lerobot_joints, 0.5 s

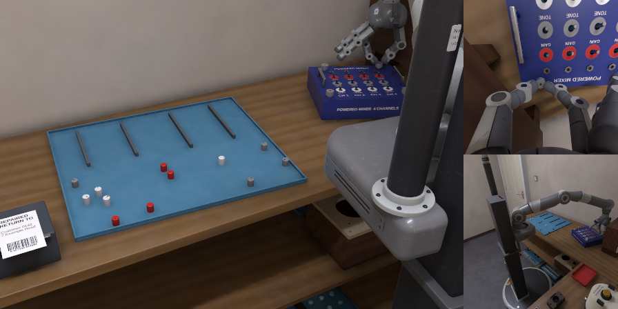R joints 25 68 -5 43 -19 82 -120, 734 -336 905, 0 0 -100, 37 93 0, 9, tips 0 -17 176, 30 124 157, 0 15 178, -30 125 157. Torso joints 787. Base. Camera -567 599 1549, 79 -28 -55, -33 -94 0
{"j1.pos": 24.6, "j2.pos": 67.6, "j3.pos": -4.9, "j4.pos": 43.3, "j5.pos": -18.9, "j6.pos": 82.3, "j7.pos": -119.8, "grip.pos": 6, "thumb_x.pos": 0.0, "thumb_y.pos": -17.0, "thumb_z.pos": 175.9, "index_x.pos": 30.3, "index_y.pos": 124.5, "index_z.pos": 157.0, "middle_x.pos": 0.0, "middle_y.pos": 15.4, "middle_z.pos": 178.3, "ring_x.pos": -30.3, "ring_y.pos": 124.6, "ring_z.pos": 157.0, "t1.pos": 787.2, "forward.pos": 0.0, "left.pos": 0.0, "turn_left.pos": 0.0}

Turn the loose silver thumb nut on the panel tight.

{"j1.pos": 20.3, "j2.pos": 68.6, "j3.pos": -16.7, "j4.pos": 43.3, "j5.pos": -7.2, "j6.pos": 82.8, "j7.pos": -63.9, "grip.pos": 5, "thumb_x.pos": 0.0, "thumb_y.pos": -16.2, "thumb_z.pos": 175.9, "index_x.pos": 30.3, "index_y.pos": 125.1, "index_z.pos": 157.2, "middle_x.pos": 0.0, "middle_y.pos": 13.8, "middle_z.pos": 177.8, "ring_x.pos": -30.3, "ring_y.pos": 125.0, "ring_z.pos": 157.3, "t1.pos": 786.8, "forward.pos": 0.0, "left.pos": 0.0, "turn_left.pos": 0.0}
